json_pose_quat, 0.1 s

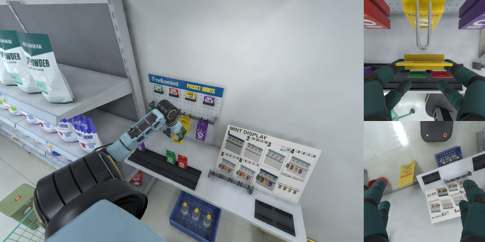R 375 -169 592, 0 0 -100, 0 100 0, 112, tips 19 -66 131, 19 66 131, -19 66 131, -19 -66 131. L 451 446 234, 29 11 -95, 34 -94 0, 52, tips 19 34 131, 19 -35 131, -19 -28 131, -19 28 131. Base. Head 45 40. Camera 113 61 763, 54 54 -64, 71 -71 0
{"right": {"position": [0.375, -0.169, 0.592], "rotation": [0.000, 0.001, 1.000, 0.001], "gripper": 0.112, "thumb": [0.019, -0.066, 0.131], "index": [0.019, 0.066, 0.131], "middle": [-0.019, 0.066, 0.131], "ring": [-0.019, -0.066, 0.131]}, "left": {"position": [0.451, 0.446, 0.234], "rotation": [0.028, -0.973, -0.171, -0.152], "gripper": 0.052, "thumb": [0.019, 0.034, 0.131], "index": [0.019, -0.035, 0.131], "middle": [-0.019, -0.028, 0.131], "ring": [-0.019, 0.028, 0.131]}, "base": [0.000, 0.000, 0.000], "head": [0.786, 0.697]}

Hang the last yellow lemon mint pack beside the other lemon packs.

{"left": {"position": [0.460, 0.450, 0.234], "gripper": 0.037, "thumb": [0.019, 0.030, 0.131], "index": [0.019, -0.029, 0.131], "middle": [-0.019, -0.030, 0.131], "ring": [-0.019, 0.030, 0.131]}, "head": [0.784, 0.697]}
